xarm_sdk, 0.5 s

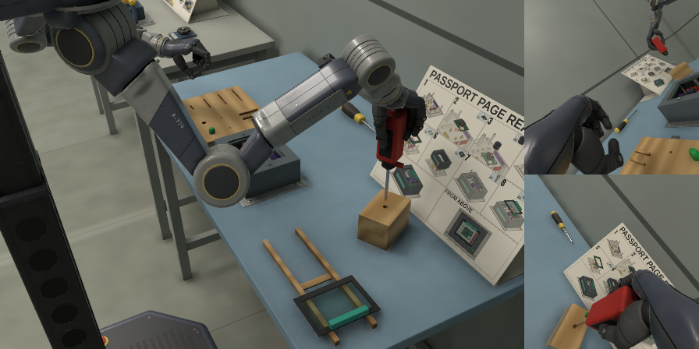R 571 -337 248, 3 0 -100, 92 40 3, 36, tips 13 21 124, 21 71 126, 4 72 126, -13 60 120, -28 65 109. L 422 311 152, 47 -47 -74, -53 52 -67, 7, tips 18 -31 106, 18 -63 108, 6 -43 74, -10 -41 66, -21 -39 60. Base. Camera -27 -1079 845, 32 74 -59, 90 -43 -6
right.set_servo_cartesian([571.0, -337.3, 248.3, 178.6, 0.8, 113.6])
right.set_gripper_position(317)
right.move_thumb(13.3, 20.9, 123.9)
right.move_index(21.0, 70.9, 126.1)
right.move_middle(4.1, 72.5, 126.5)
right.move_ring(-12.6, 59.5, 120.0)
right.move_little(-27.8, 65.0, 109.5)
left.set_servo_cartesian([422.3, 310.8, 151.7, -138.0, -0.1, -135.0])
left.set_gripper_position(60)
left.move_thumb(17.8, -31.4, 106.2)
left.move_index(17.7, -62.9, 107.8)
left.move_middle(6.1, -43.5, 74.1)
left.move_ring(-9.7, -40.6, 65.6)
left.move_little(-21.0, -38.7, 60.0)
base.move(0.0, 0.0, 0.0)

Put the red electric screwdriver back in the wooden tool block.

right.set_servo_cartesian([570.1, -337.2, 239.9, 178.6, 0.8, 113.1])
right.set_gripper_position(186)
right.move_thumb(16.9, 58.9, 110.0)
right.move_index(20.0, 47.0, 118.2)
right.move_middle(4.4, 58.6, 121.9)
right.move_ring(-11.6, 57.0, 119.2)
right.move_little(-27.8, 64.9, 109.5)
left.set_servo_cartesian([422.1, 310.9, 151.8, -138.0, -0.1, -135.0])
left.move_thumb(17.8, -31.5, 106.2)
left.move_index(17.7, -63.0, 108.1)
left.move_middle(5.7, -43.8, 73.9)
left.move_ring(-10.1, -40.7, 65.0)
left.move_little(-20.7, -38.6, 60.0)
base.move(-0.1, 0.0, 0.0)
